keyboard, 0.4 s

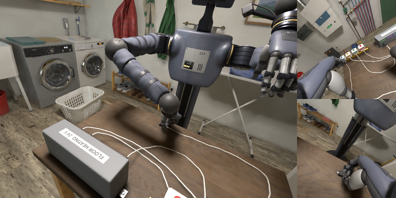R 127 445 537, -11 99 8, 57 -1 82, 7, tips 15 36 124, 24 59 125, 6 58 124, -10 40 61, -21 39 55. L 326 118 361, 0 100 0, 37 0 93, 96, tips 15 12 123, 21 -106 124, 4 -106 125, -13 -107 122, -28 -104 102. Base. Camera 459, 6 50 87, 99 -11 0

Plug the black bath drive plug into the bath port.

R> a1 r10 q2 x7 ring 0 1 -3 little -1 0 -2
